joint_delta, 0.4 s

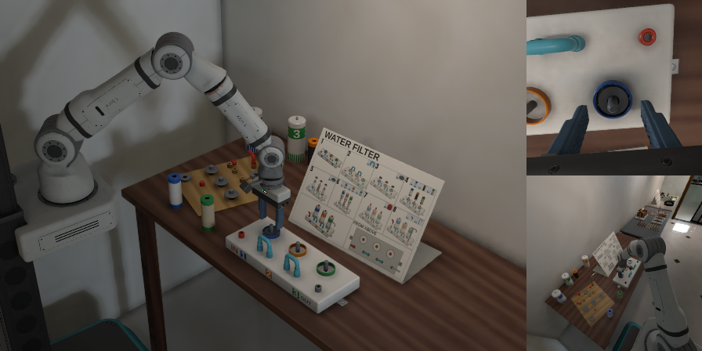R joints 37 47 97 -1 36 -41, 511 -339 89, -1 0 -100, -9 100 0, 57. Torso joints 538. Base. Camera -561 -1768 1375, 50 68 -54, 81 -59 0

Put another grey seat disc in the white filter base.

R450434572500494518500
